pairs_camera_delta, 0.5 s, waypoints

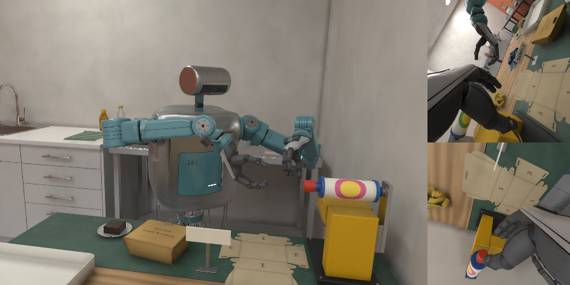R 139 91 905, 89 21 -41, 1 88 48, 48, tips 15 15 125, 21 78 125, 4 78 125. L 278 106 1102, 4 97 -24, 63 16 76, 70, tips 15 -4 124, 21 -89 126, 4 -89 125. Base. Camera 545, 3 -98 -19

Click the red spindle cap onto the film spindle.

done
